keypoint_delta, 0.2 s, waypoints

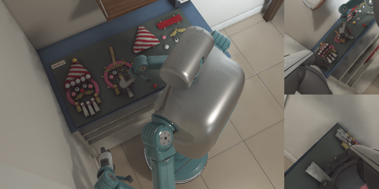R -117 1520 682, 1 100 0, -90 1 -43, 12, tips 16 31 125, 24 58 126, 6 57 125. L -168 1272 214, 0 100 0, 29 0 -96, 96, tips 15 12 123, 21 -106 124, 4 -106 125. Base. Camera 1553, -2 92 39, 100 2 0

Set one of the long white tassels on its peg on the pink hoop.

R500500500496500498504500502t500499500
